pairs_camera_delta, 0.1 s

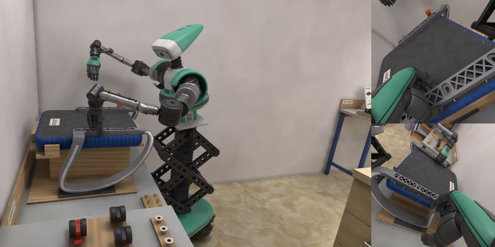R -572 -294 1824, -9 95 30, 20 31 -93, 56, tips 15 11 124, 21 82 126, 4 82 126, -13 82 122, -28 85 110. L -406 30 1351, -2 96 26, 34 25 -91, 34, tips 15 -20 125, 21 -69 125, 4 -70 125, -12 -70 122, -27 -67 109. Base. Camera 739, 10 -95 -30

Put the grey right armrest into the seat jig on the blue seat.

R: position x=+0 y=+0 z=+0 grip=-1 thumb thumb_x=+0 thumb_y=+0 thumb_z=+0 index index_x=+0 index_y=+0 index_z=+0 middle middle_x=+0 middle_y=+0 middle_z=+0 ring ring_x=+0 ring_y=+0 ring_z=+0 little little_x=+0 little_y=-1 little_z=+0 | L: position x=+0 y=-1 z=+0 rotation rx=-0.6 ry=+0.0 rz=-0.4 grip=-15 thumb thumb_x=+0 thumb_y=-15 thumb_z=-4 index index_x=+0 index_y=+8 index_z=-1 middle middle_x=+0 middle_y=+3 middle_z=+0 ring ring_x=+0 ring_y=+2 ring_z=+0 little little_x=+0 little_y=+1 little_z=+0 | base forward=+0 left=+0 turn_left=+0.0
